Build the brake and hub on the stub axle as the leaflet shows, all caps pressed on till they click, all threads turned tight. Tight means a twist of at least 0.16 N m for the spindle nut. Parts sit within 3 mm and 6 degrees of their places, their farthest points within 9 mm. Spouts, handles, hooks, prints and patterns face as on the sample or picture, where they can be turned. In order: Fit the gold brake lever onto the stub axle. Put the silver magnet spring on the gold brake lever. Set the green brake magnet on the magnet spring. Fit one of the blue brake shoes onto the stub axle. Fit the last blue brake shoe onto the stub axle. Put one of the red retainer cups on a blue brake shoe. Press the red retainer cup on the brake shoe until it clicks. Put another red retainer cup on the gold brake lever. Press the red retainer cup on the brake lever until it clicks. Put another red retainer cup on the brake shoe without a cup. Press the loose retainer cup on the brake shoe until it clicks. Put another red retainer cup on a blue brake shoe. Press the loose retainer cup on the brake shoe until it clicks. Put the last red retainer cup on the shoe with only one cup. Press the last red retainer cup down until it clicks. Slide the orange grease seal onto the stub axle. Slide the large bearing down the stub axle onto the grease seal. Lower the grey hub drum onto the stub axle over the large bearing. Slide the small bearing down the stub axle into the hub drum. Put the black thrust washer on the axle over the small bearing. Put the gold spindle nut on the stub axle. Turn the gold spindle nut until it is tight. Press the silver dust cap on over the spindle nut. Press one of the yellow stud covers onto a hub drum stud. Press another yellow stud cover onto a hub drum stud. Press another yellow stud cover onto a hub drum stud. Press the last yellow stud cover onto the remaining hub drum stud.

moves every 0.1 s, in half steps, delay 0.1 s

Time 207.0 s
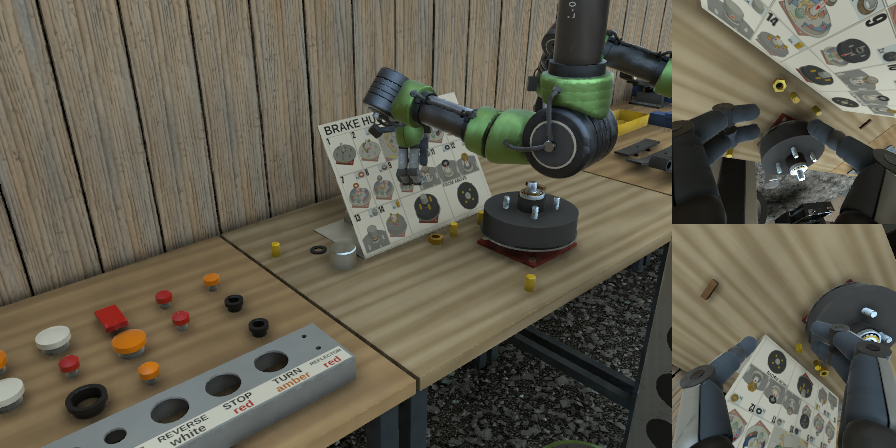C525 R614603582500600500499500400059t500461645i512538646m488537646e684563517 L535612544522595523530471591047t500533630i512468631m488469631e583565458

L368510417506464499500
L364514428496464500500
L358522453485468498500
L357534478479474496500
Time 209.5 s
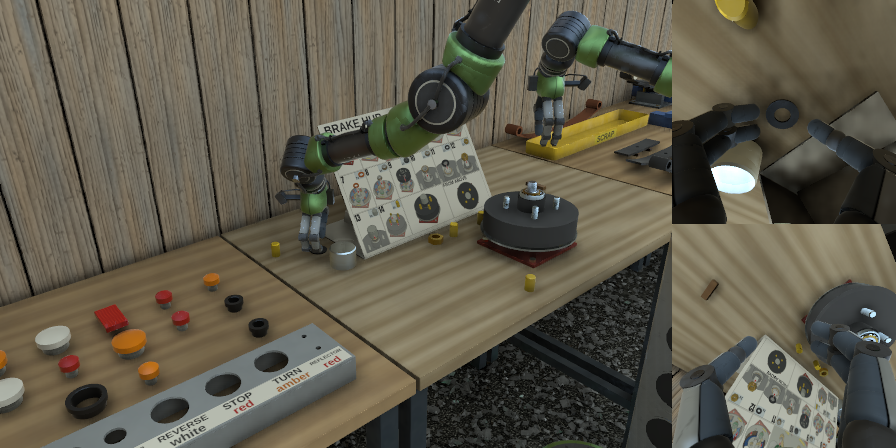C525 R614603582500600500499500400059t500461645i512538646m488537646e684563517 L484652547500600500522500598047t500533630i512468631m488469631e543555487

L501510498
hold
Lt500496500i500503500m500504500
Li500504500m500505500
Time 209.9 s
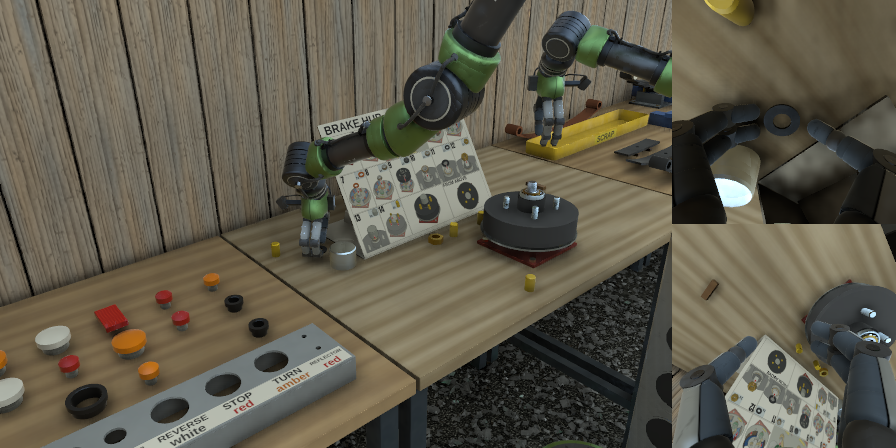C525 R614603582500600500499500400059t500461645i512538646m488537646e684563517 L484654547500600500522500598046t500532629i512468631m488469631e542555487

Lt500495501i500505500m500505500
Lt500495501i500505500m500505500
Lt500495501i500505500m500505500
Lt500495500i500505500m500505500
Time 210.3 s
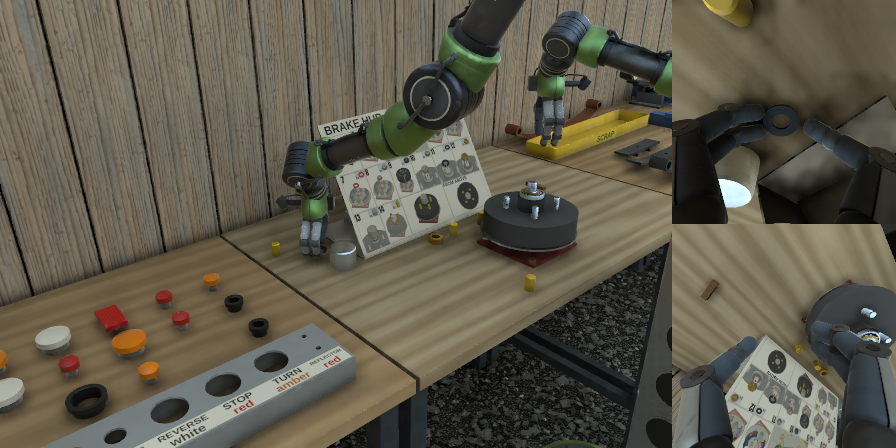C525 R614603582500600500499500400059t500461645i512538646m488537646e684563517 L484654548500600500522500598035t500527630i512474631m488475631e542555487

Lt500495500i500505500m500505500
Lt500495500i500505500m500505500
Lt500495500i500505500m500502500
Lt500495500i500501499m500500499
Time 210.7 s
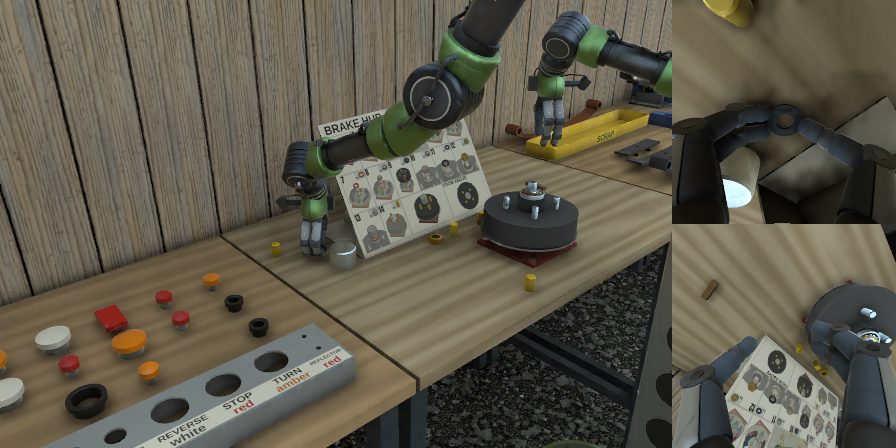C525 R614603582500600500499500400059t500461645i512538646m488537646e684563517 L484654547500600500522500598026t500523629i512479631m488479631e542555487

Lt500495500
Lt500499499i500503498m500503499
Lt500497498i500506498m500506498
Lt500495497i500507497m500507497
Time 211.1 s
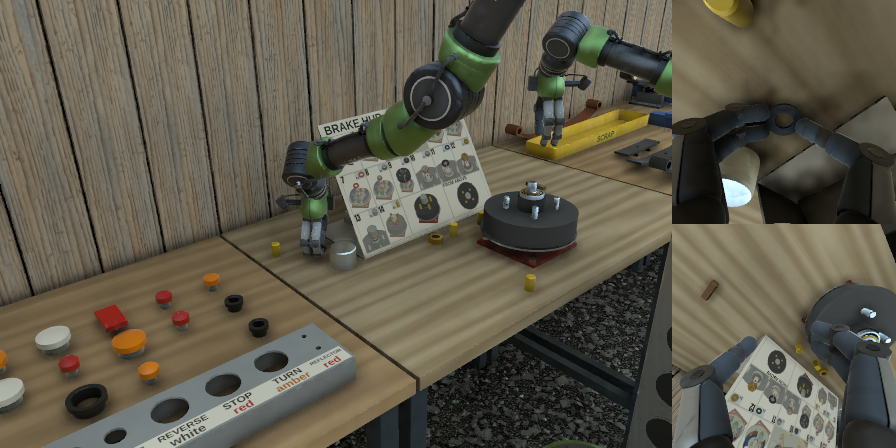C525 R614603582500600500499500400059t500461645i512538646m488537646e684563517 L484654547500600500522500598025t500521629i512478631m488479631e542555487

Lm500506498
L504502498
Li500506498
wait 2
L500488496
L496474488500502504500
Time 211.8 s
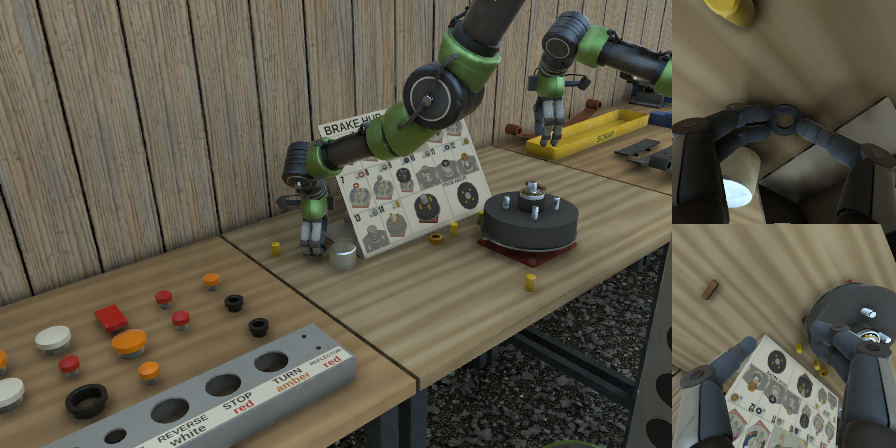C525 R614603582500600500499500400059t500461645i512538646m488537646e684563517 L484654547500600500522500598025t500521629i512479631m488479631e542555487

L479460466498506515500
L465452439497514528500
L475444412494522541500
L500436397491528546500
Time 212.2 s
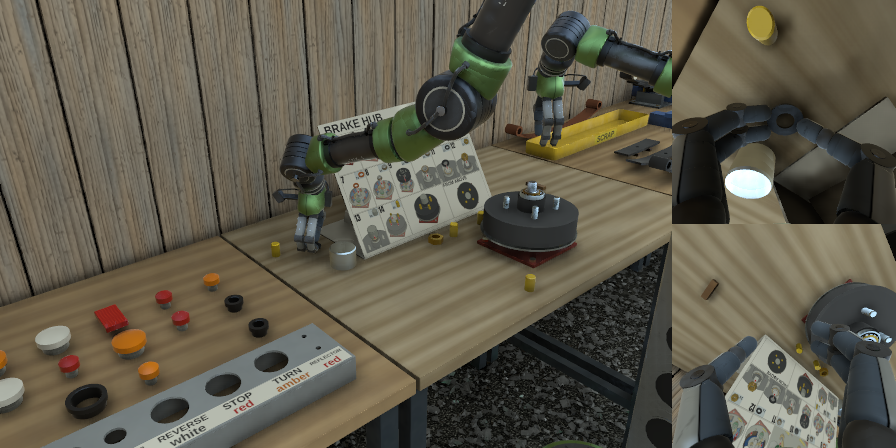C525 R614603582500600500499500400059t500461645i512538646m488537646e684563517 L480647540488599499527504596025t500522629i512479631m488480631e550559481

L546434402491532541500
L586434417490534531500
L617442440492532521500
L634448458493530512500
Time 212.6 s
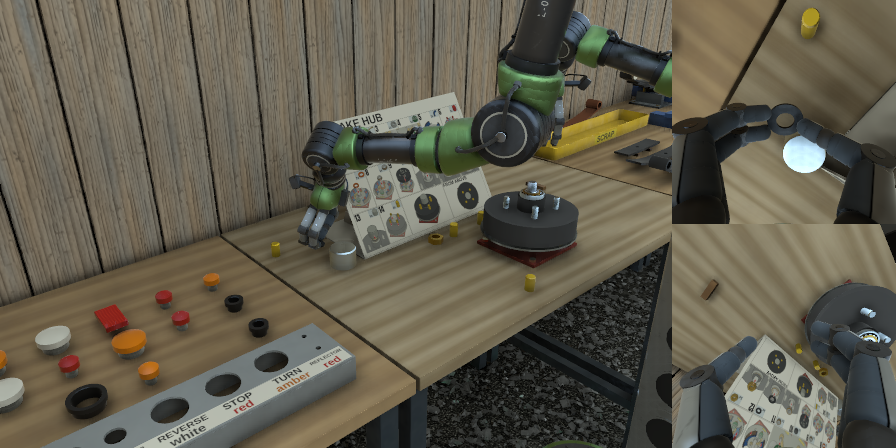C525 R614603582500600500499500400059t500461645i512538646m488537646e684563517 L489637526469595498542515590025t500522629i512479631m488480631e571565467

L642454472494528506500
L645456479496526500500
L646458484497526493500
L645460490499524490500
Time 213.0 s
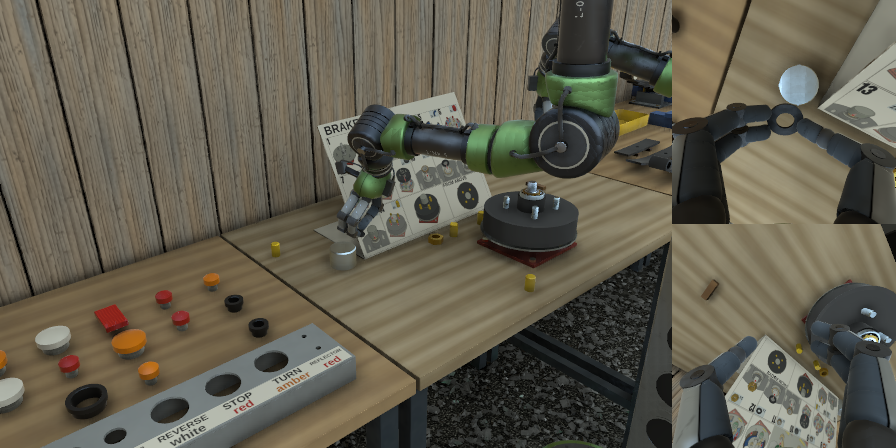C525 R614603582500600500499500400059t500461645i512538646m488537646e684563517 L508631523467594500552519583025t500522629i512479631m488480631e584565458

L645462497499522486500
L645464505501522484500
L645466516500520481500
L642468529499520478500
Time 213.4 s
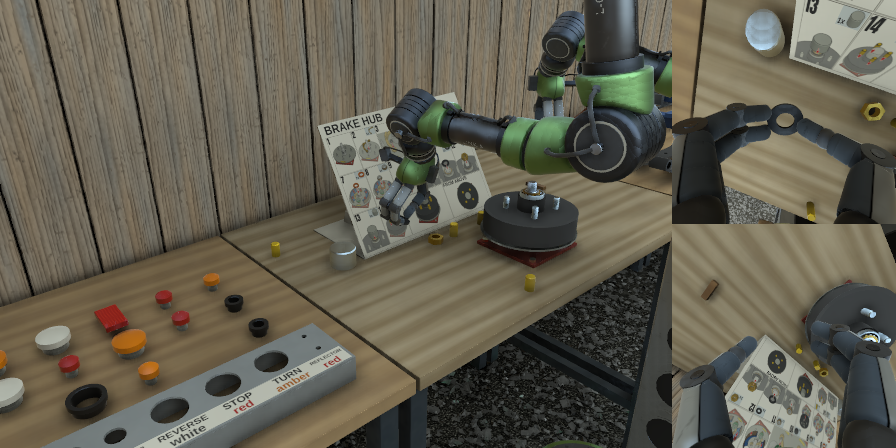C525 R614603582500600500499500400059t500461645i512538646m488537646e684563517 L530625524473596503563515576025t500522629i512479631m488480631e593563448

L635472548500518477500
L627476564501516475500
L622478580501516475500
L618478591500518477500
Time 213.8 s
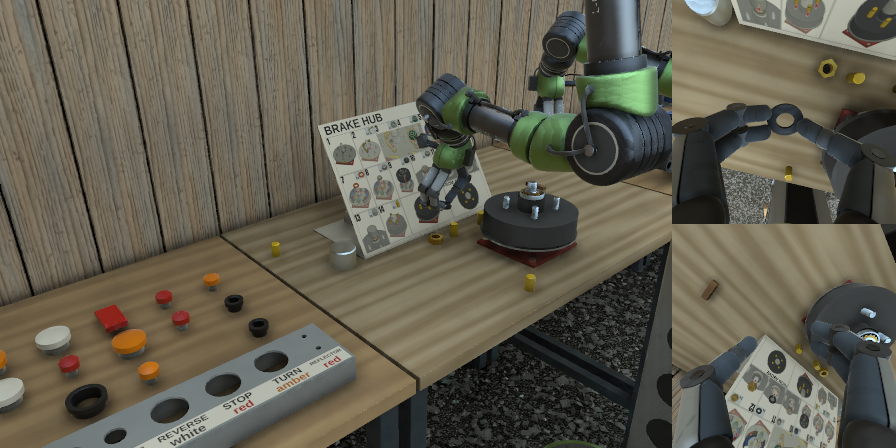C525 R614603582500600500499500400059t500461645i512538646m488537646e684563517 L551621531485599505572507569025t500522629i512479631m488480631e592562441

L617478593500522481500
L621480586499526483500
L631480566497532486500
L638480543493538489500
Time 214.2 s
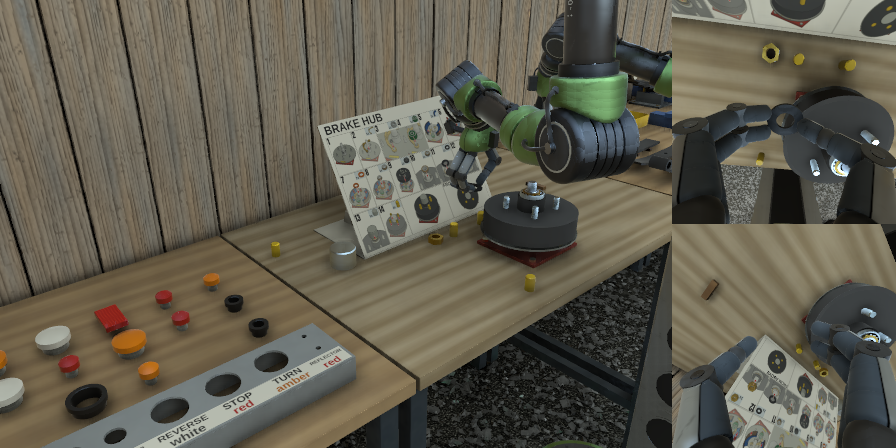C525 R614603582500600500499500400059t500461645i512538646m488537646e684563517 L572618546496600505581500559025t500522629i512479631m488480631e582565449

L640482513491546492500
L631484489491548495500
L605490475492542498500
L575494473494532499500
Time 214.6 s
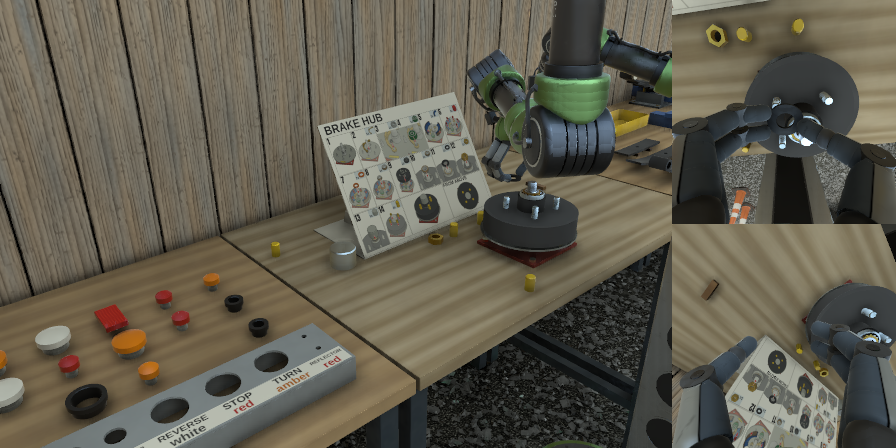C525 R614603582500600500499500400059t500461645i512538646m488537646e684563517 L590615548499600502592500540025t500522629i512479631m488480631e579565453

L543496480
hold
L508498495499504497500
hold
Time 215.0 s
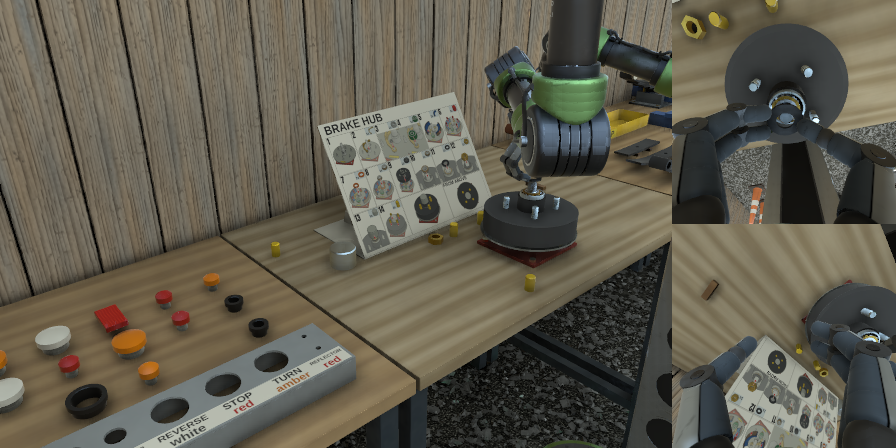C525 R614603582500600500499500400059t500461645i512538646m488537646e684563517 L598615545500600499595501530025t500522629i512479631m488480631e578565454

hold
L501500498
hold
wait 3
L501500498
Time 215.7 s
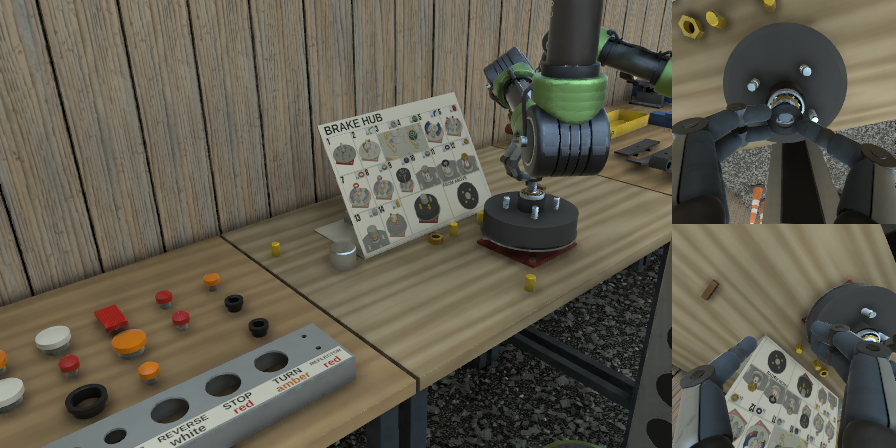C525 R614603582500600500499500400059t500461645i512538646m488537646e684563517 L598615545501600499595500530025t500522629i512479631m488480631e578565454

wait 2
L502500497501500498500
L501502494502500497500
L501512494
L500522496
L501534498
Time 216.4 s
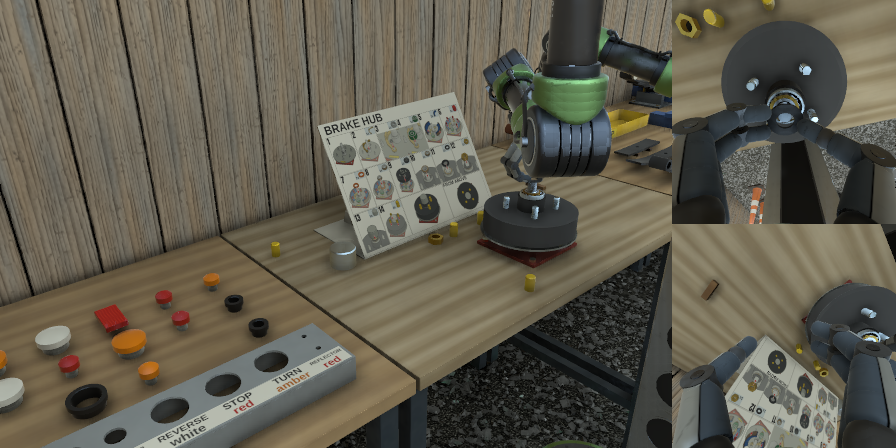C525 R614603582500600500499500400059t500461645i512538646m488537646e684563517 L598616544502600500595498530025t500522629i512479631m488480631e578565453

L501540498
L501532498
hold
hold
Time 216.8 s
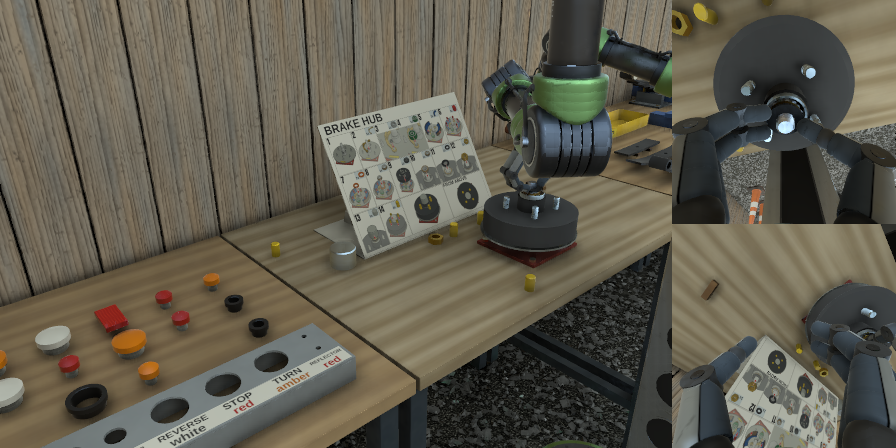C525 R614603582500600500499500400059t500461645i512538646m488537646e684563517 L598621544502600500595498530025t500522629i512479631m488480631e578565453

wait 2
Lt500497499i500503499m500502500
Lt500499500i500501500m500501500
Lt500502500i500498500m500498500
Lt500503500i500497500m500497500
Lt500505500i500495500m500495500
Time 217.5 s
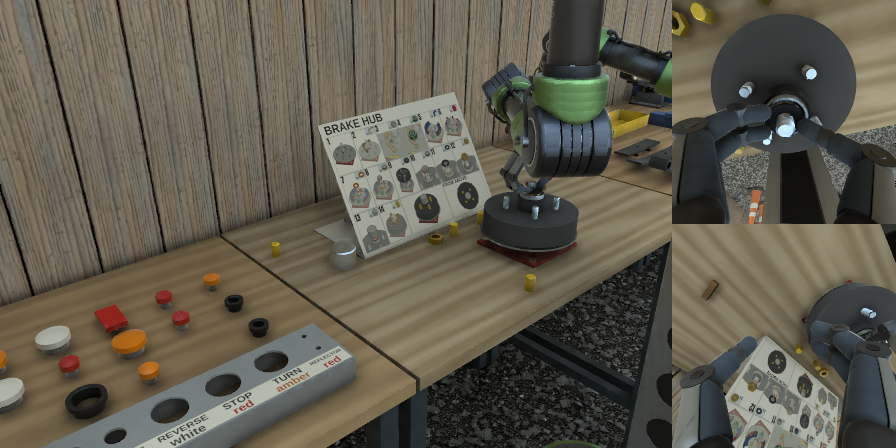C525 R614603582500600500499500400059t500461645i512538646m488537646e684563517 L598622544502600500595498530026t500522629i512479631m488479631e578565452

Lt500507501i500492500m500493500
Lt500507501i500494500
Lt500503500i500497499
hold
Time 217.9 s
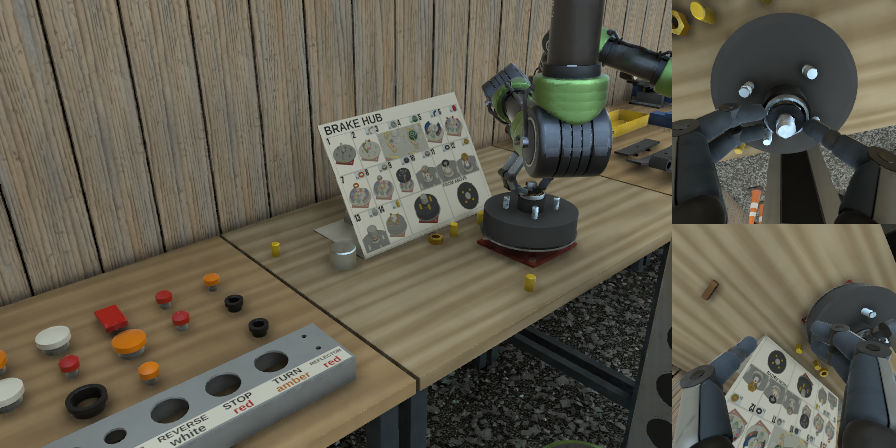C525 R614603582500600500499500400059t500461645i512538646m488537646e684563517 L598622544502600500595498530039t500529630i512472631m488473631e578565452

hold
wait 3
L501482498
L501466498
L501452498
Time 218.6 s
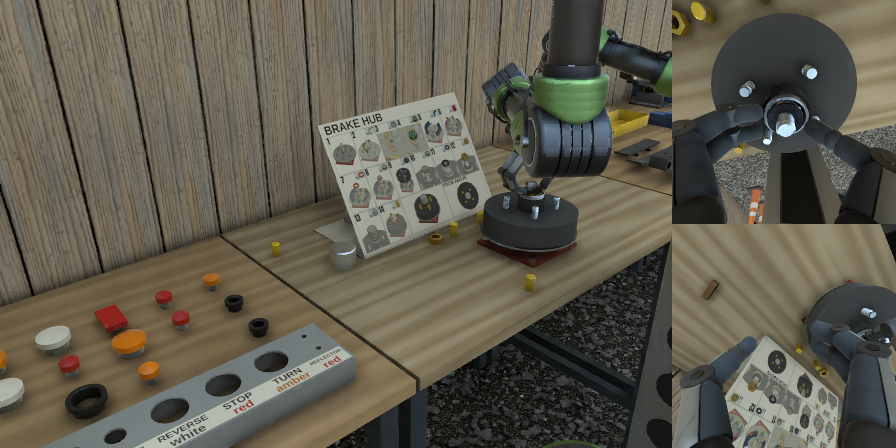C525 R614603582500600500499500400059t500461645i512538646m488537646e684563517 L598620544502600500595498530040t500529629i512472630m488472631e578565452

L499448497
L499462497
hold
L501490498
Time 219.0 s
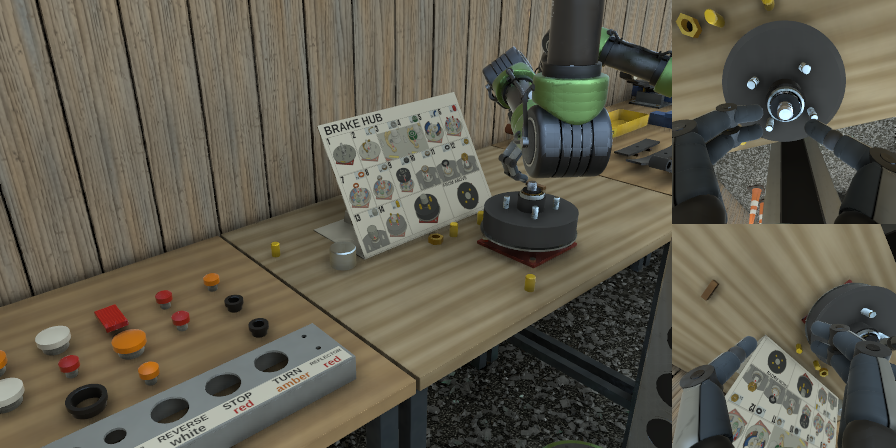C525 R614603582500600500499500400059t500461645i512538646m488537646e684563517 L598614544502600500595498530040t500529629i512472630m488472631e578565453

hold
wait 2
Li500500501
Lt500506506i500495506m500495505
Lt500520515i500481515m500481514
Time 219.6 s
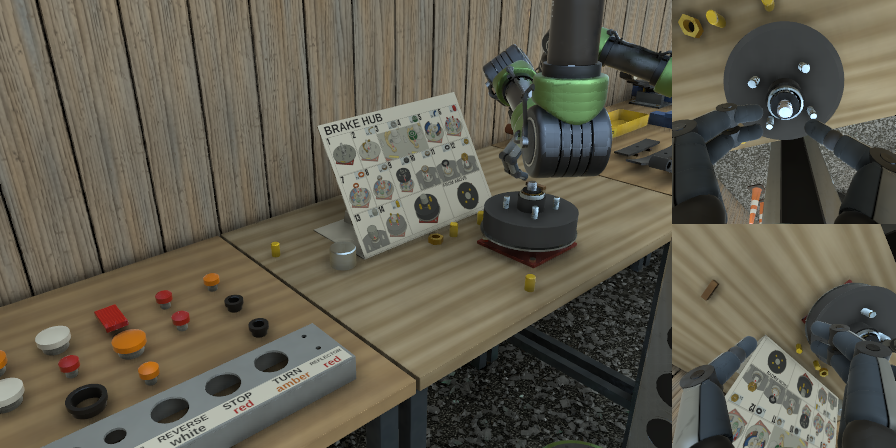C525 R614603582500600500499500400059t500461645i512538646m488537646e684563517 L598613544502600500595498530041t500530630i512471631m488471631e578565453

Lt500535516i500465515m500465515
Lt500535510i500463509m500463509
Lt500522503
Lt500512499i500489499m500488499
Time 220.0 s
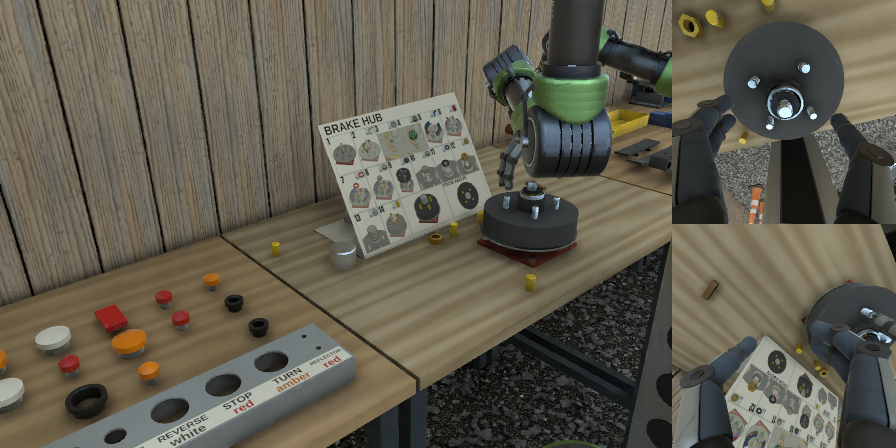C525 R614603582500600500499500400059t500461645i512538646m488537646e684563517 L598613544502600500595498530117t500567647i512432647m488433647e578565453

hold
Lt500503499m500499500
Lt500497500i500504500m500505500
L498496499500498500500t500489500i500512500m500512500
L493492500500494500500t500489500i500512500m500512500
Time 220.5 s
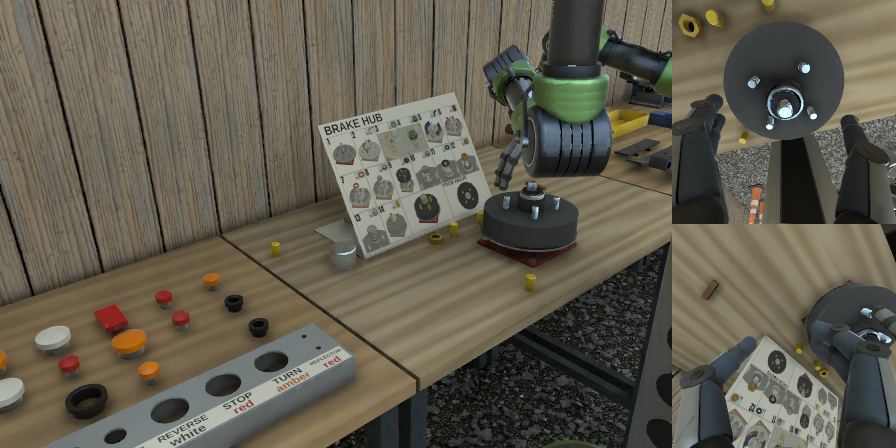C525 R614603582500600500499500400059t500461645i512538646m488537646e684563517 L598613544502600500595498530126t500574646i512428647m488427647e578565453

L482492503500486500500t500490499i500511499m500511499
L472496504500476500500t500490500i500511500m500511500
L458504507500466500500t500489500i500511500m500512500
L445514509497456501500t500489500i500512500m500512500
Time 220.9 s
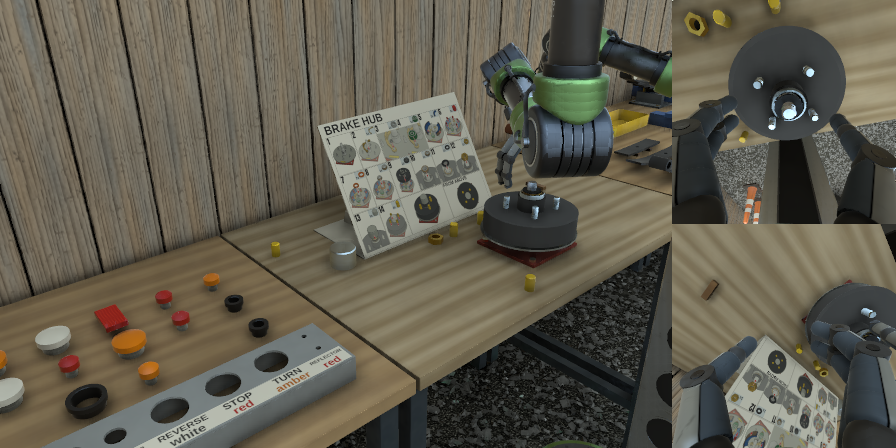C525 R614603582500600500499500400059t500461645i512538646m488537646e684563517 L596613545502600500594498535099t500560646i512444647m488443646e578565452

L433524510499446502500t500490500i500512500m500512500
L425532511499438502500t500489500i500512500m500512500
L420538512499434502500t500489500i500512500m500512500
L419542514499434502500t500489500i500512500m500512500
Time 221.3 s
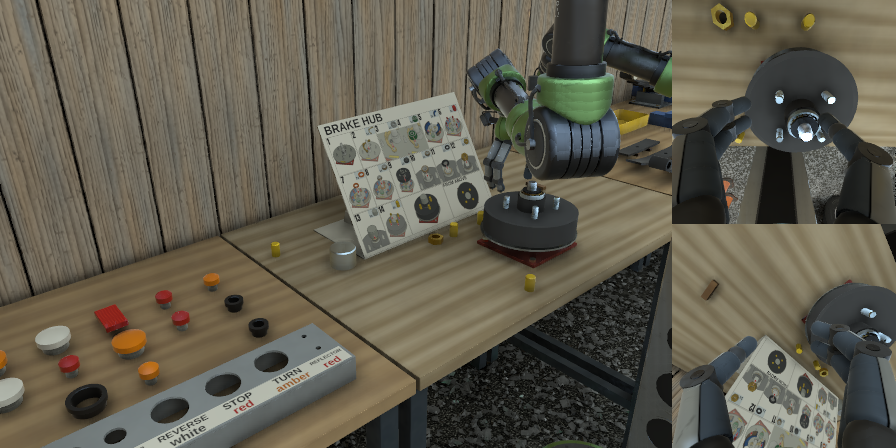C525 R614603582500600500499500400059t500461645i512538646m488537646e684563517 L586615546502600500581498558071t500546646i512458647m488458647e580565450

L419544514501434503500t500488500i500505500m500505500
L422548513501434503500t500495500i500505500m500505500
L422548513501436503500t500494500i500504500m500504500
L423550514501436503500t500497499
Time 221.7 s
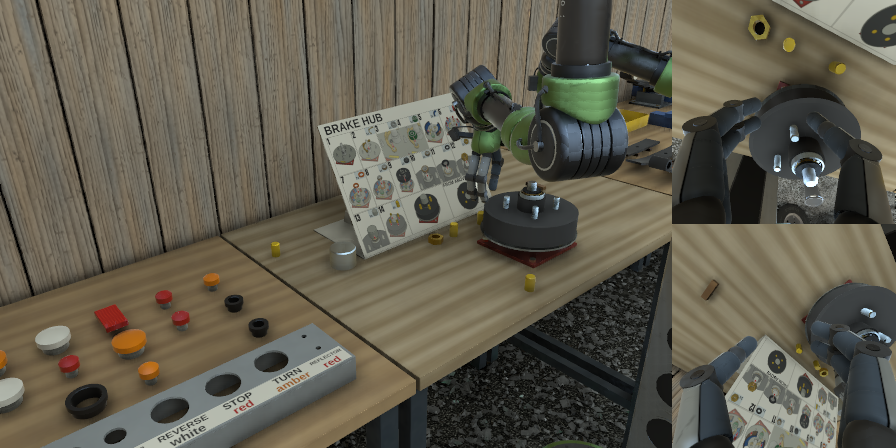C525 R614603582500600500499500400059t500461645i512538646m488537646e684563517 L574622549502600500555499583049t500533646i512467647m488467647e581565450

L423552514501438503500
L426554513501438503500t500499500
L430554511501442503500
L435552510501448503500
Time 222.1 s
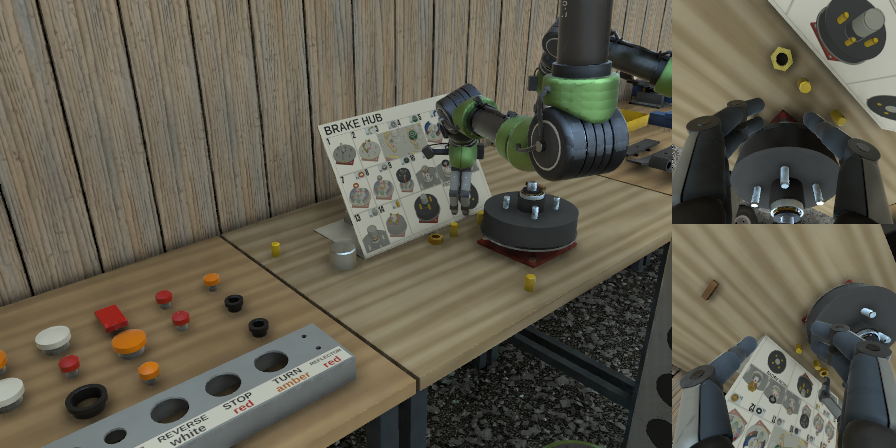C525 R614603582500600500499500400059t500461645i512538646m488537646e684563517 L560632551501600500520500598043t500530645i512471647m488471647e582565452

L446548507501456503500
L458542507501466503500
L472534504501476503500
L483526501500486500500
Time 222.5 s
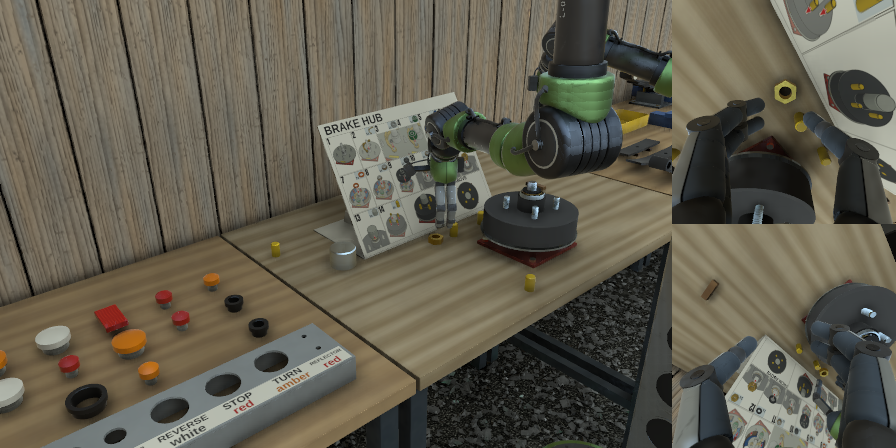C525 R614603582500600500499500400059t500461645i512538646m488537646e684563517 L552639552501600500497500600042t500530646i512471647m488471647e581565456

L491516499500492500500
hold
hold
hold
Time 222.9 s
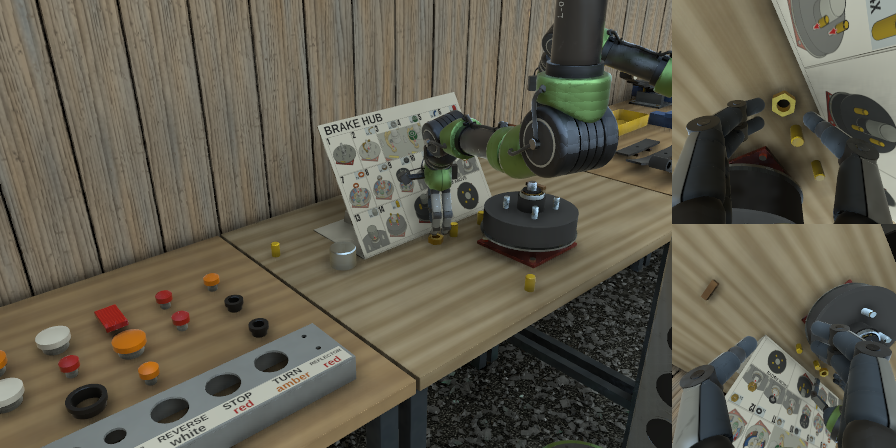C525 R614603582500600500499500400059t500461645i512538646m488537646e684563517 L550642553501600500492500600042t500530646i512471647m488471647e581565456

hold
hold
hold
hold
L502498501
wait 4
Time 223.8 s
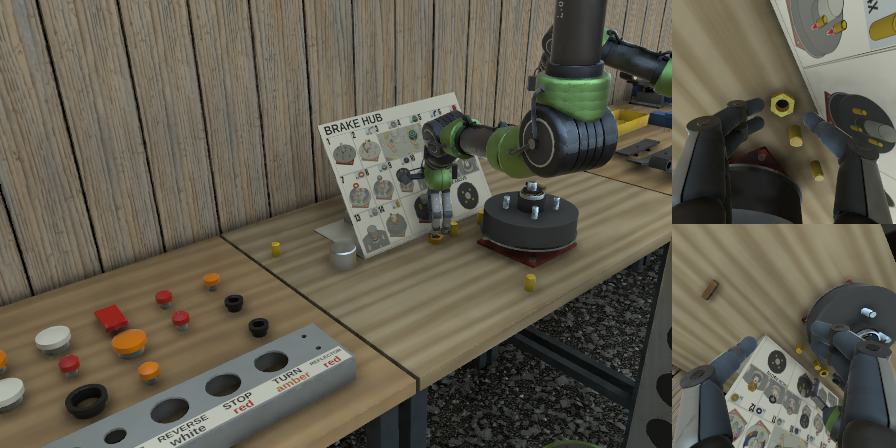C525 R614603582500600500499500400059t500461645i512538646m488537646e684563517 L550642553501600500492500600042t500530646i512471647m488471647e581565457

L499514497
L500530496
L500542496
L500544496
L499534497
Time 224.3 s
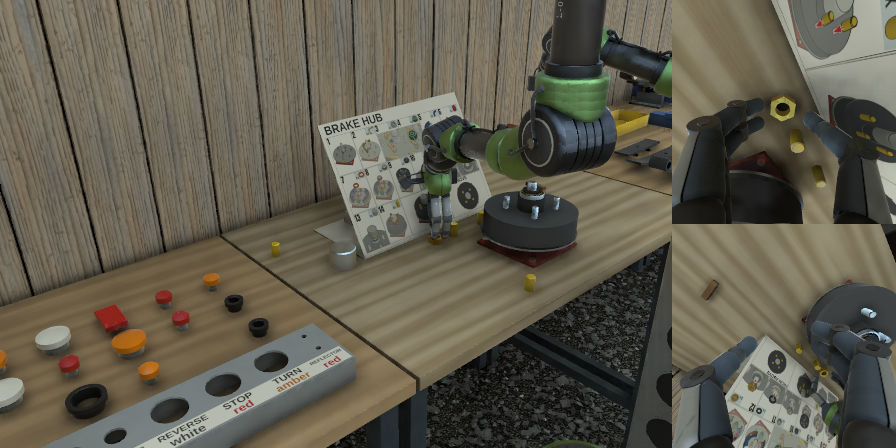C525 R614603582500600500499500400059t500461645i512538646m488537646e684563517 L550646553501600500492500600042t500530646i512471647m488471647e580566458

hold
hold
Lt500495500i500505500m500504500
Lt500495500m500505500
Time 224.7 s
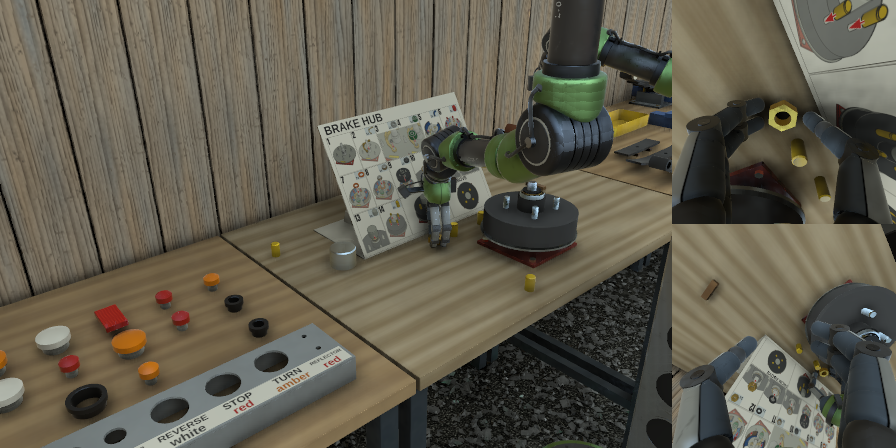C525 R614603582500600500499500400059t500461645i512538646m488537646e684563517 L550650553501600500492500600042t500530646i512471647m488471647e580566459

Lt500494500i500505500m500505500
Lt500494500i500506500m500505500
Lt500494500m500505500
Lt500494500i500505500m500505500
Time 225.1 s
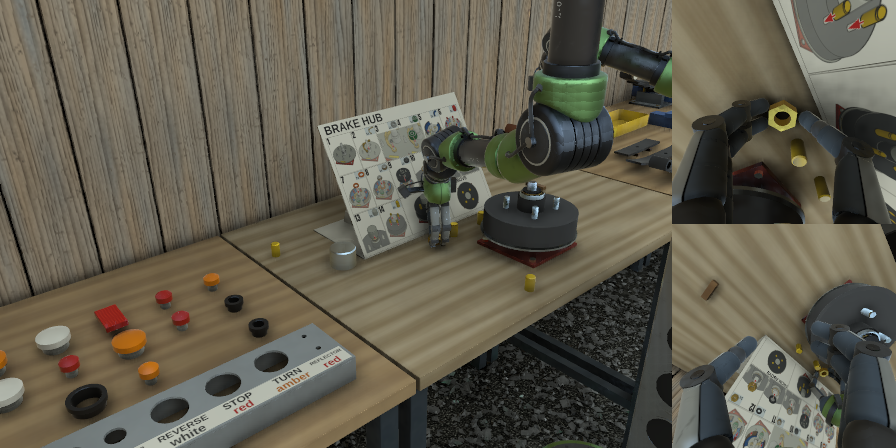C525 R614603582500600500499500400059t500461645i512538646m488537646e684563517 L550650553500600500492500600030t500524646i512477647m488477647e580566459

Lt500497500i500506500m500505500
Lt500497499i500502499m500502499
Lt500494498i500504499m500504499
Lt500490497i500505498m500506498
Lt500490497i500506498
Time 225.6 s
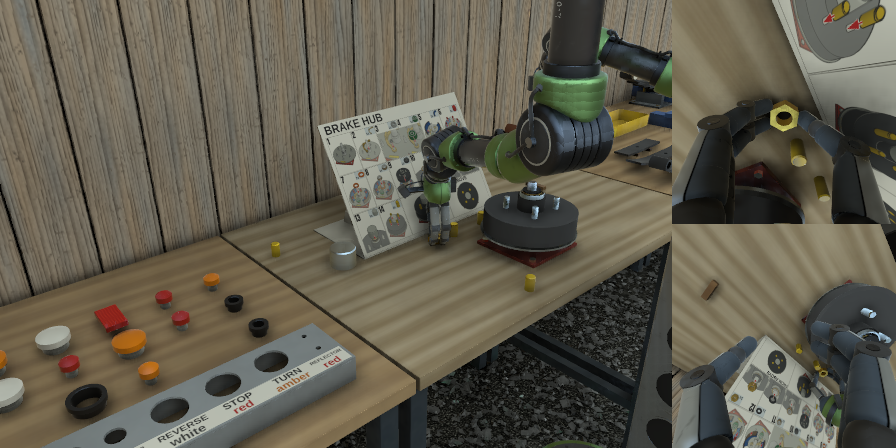C525 R614603582500600500499500400059t500461645i512538646m488537646e684563517 L550650553500600500492500600026t500522646i512479647m488479647e580566459

Lt500490497i500507498m500507498
Lm500508498
hold
hold
